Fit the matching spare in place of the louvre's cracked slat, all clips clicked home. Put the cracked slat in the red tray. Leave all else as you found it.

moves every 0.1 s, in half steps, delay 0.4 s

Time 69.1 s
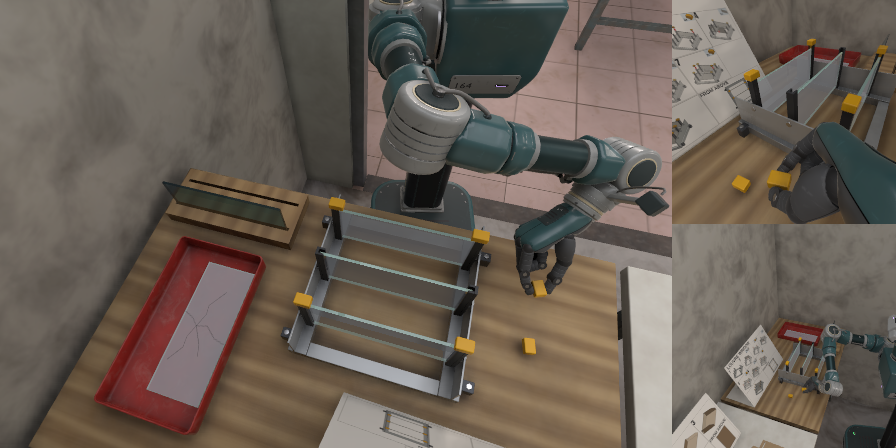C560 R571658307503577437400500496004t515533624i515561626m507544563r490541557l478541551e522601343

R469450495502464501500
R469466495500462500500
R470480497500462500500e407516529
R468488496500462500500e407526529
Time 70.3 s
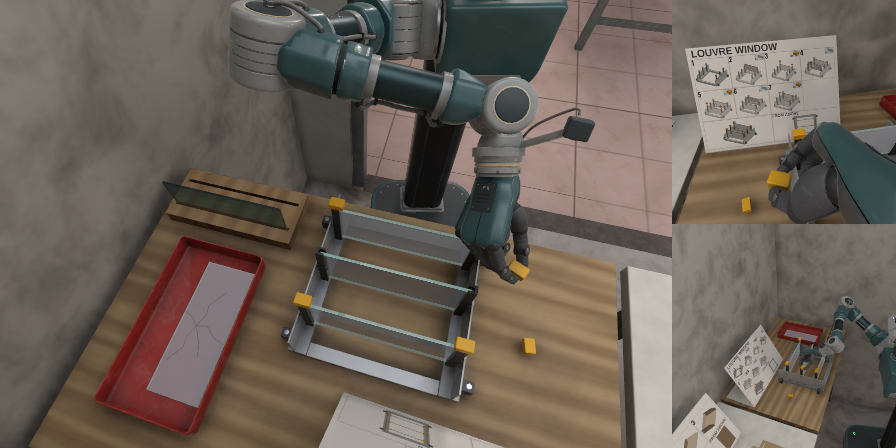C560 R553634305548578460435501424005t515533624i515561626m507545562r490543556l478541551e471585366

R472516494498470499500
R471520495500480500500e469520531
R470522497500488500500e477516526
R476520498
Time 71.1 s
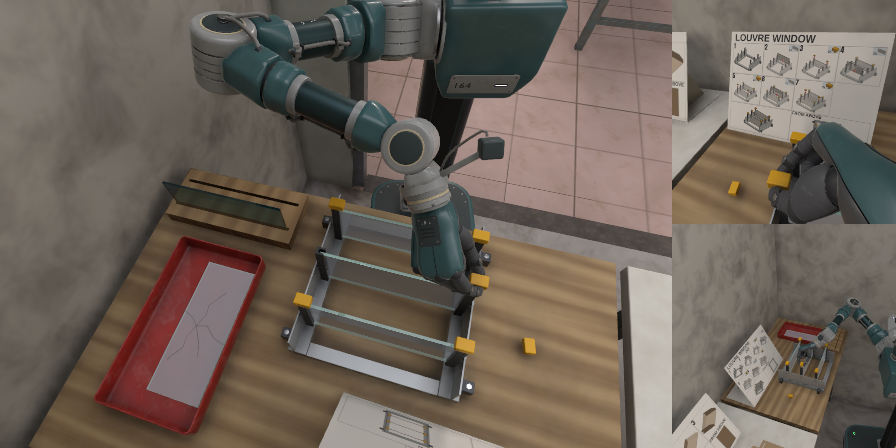C560 R541641303560578482470500404005t515533624i515561626m507545562r490543556l478541551e451598381

hold
hold
hold
R504500502
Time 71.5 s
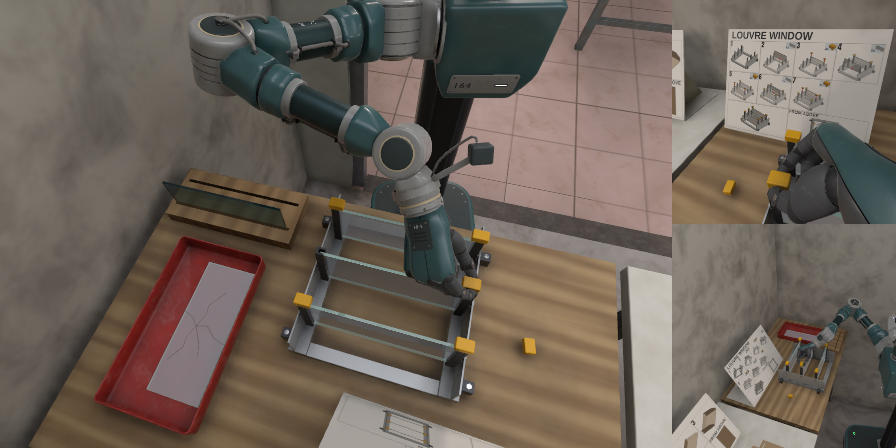C560 R539642303560578482470500404005t515533624i515561626m507545562r490543556l478541551e450600383

hold
R504500502
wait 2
R505504503500502500500
R510508503498506499500
R510512503498506499500
R509514505
R507512504500502500500
R505512503
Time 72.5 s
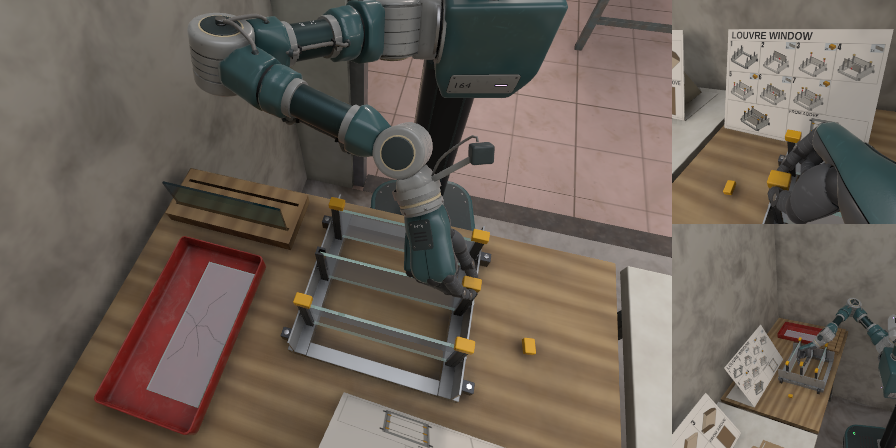C560 R540642303560578481469500405005t515533624i515561626m507545562r490543556l478541551e450600382

R504510500
R504510500
R504508502
R504508502
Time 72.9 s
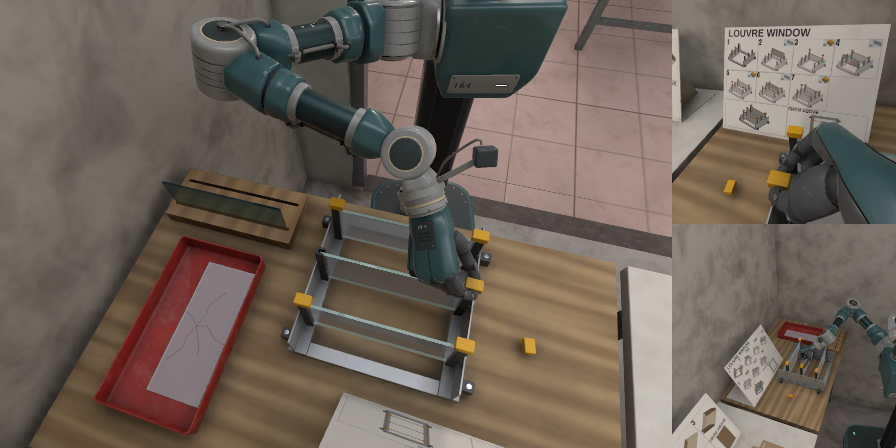C560 R541645303560577479467500406005t515533624i515561626m507545562r490543556l478541551e450601380

hold
hold
hold
R504504502
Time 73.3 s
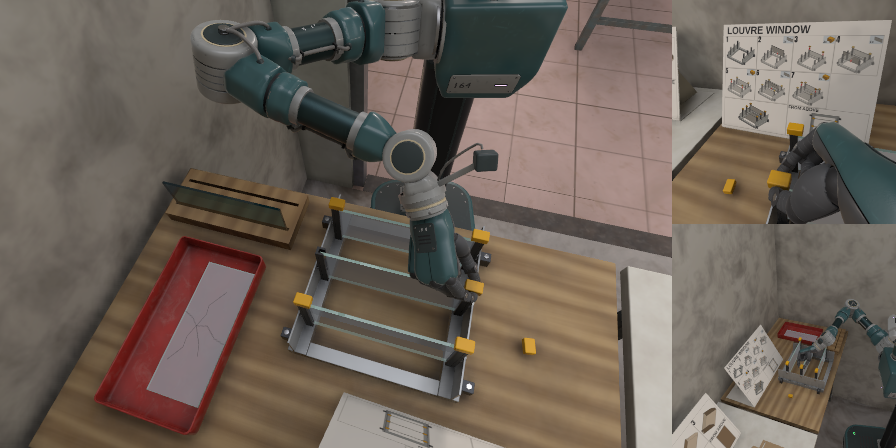C560 R541646303560577479467500406005t515533624i515561626m507545562r490543556l478541551e451601380

R504502502
R504500502
R504498502t503514495
R504496502
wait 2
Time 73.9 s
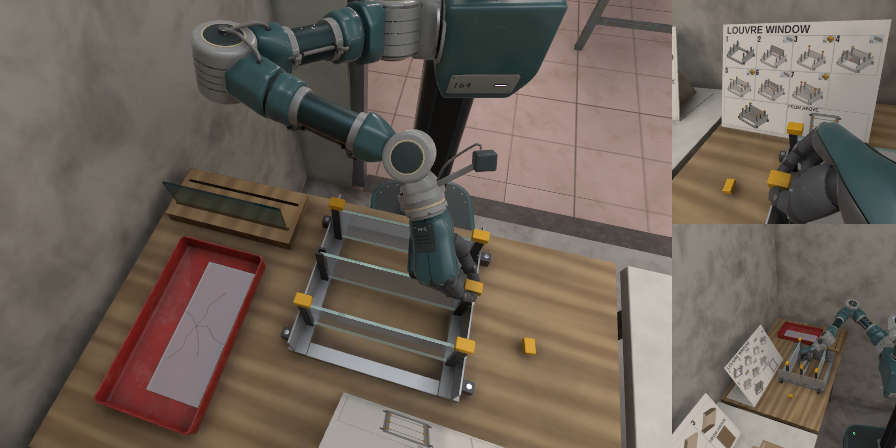C560 R541646303560577479467500406005t515533624i515560626m507545562r490543556l478541551e450601380

R504500502t502507498i501493498
Rt501500500i500500501
Rt500499500i500501500
R502502501t500499500i500501500
Rt500498500i500502499
R501502503t500501500i500499500
R498494504t501496500i500503500
R493484505i500504500m500500501
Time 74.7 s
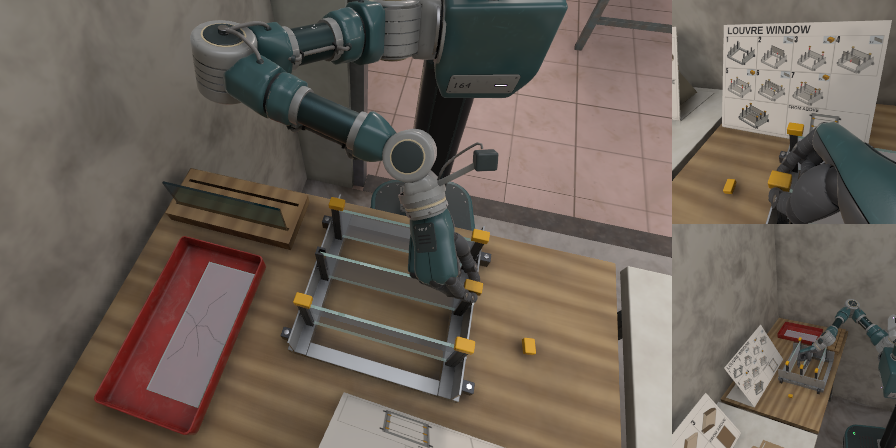C560 R541646303560577479467500406007t514531624i515562626m507545562r490543556l478541551e451601380

R487470507500502500500t501497500r500499501l500500501
R489462508500506500500t500499500i500502500m500499505r500498504l500500503e495480518
R500464504500516500500m500500506l500499503e508472502
R515474501500526500500m500499504r500498507l501498505
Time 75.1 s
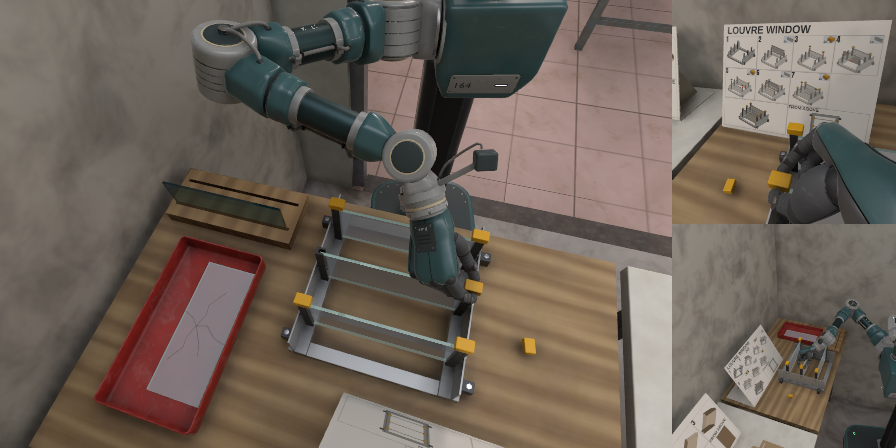C560 R541645303560577479467500406010t515529624i515564626m507545562r490543556l478541551e450601381

R528482499500532500500m500498505r500499505l500499503
R533486497498536499500m499498504r500500504l500500503
R536490497498540499500m499500505r500500502l500500502
R537490495500540500500r500500502
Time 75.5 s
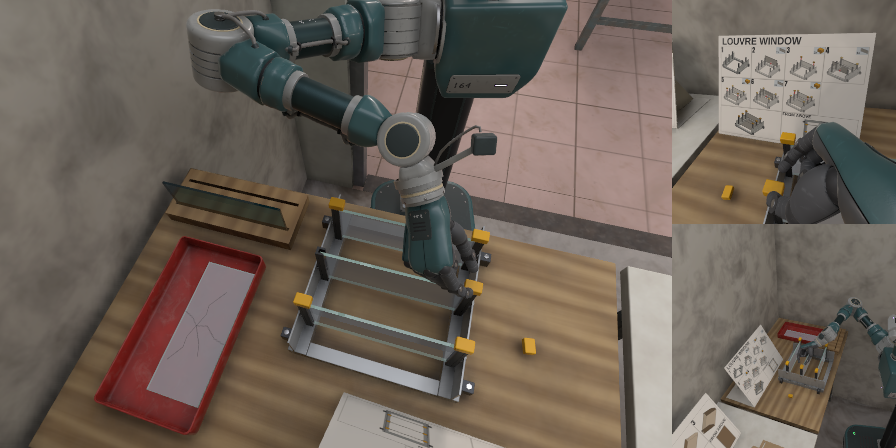C560 R539638304558577474459500409013t515527624i515567626m507544568r490541559l478541554e451596381

R537490495500540500500m500501502r500500502
R537492495500540500500l501500501
R537496495500540500500m500500501e586464454
R537502495500540500500
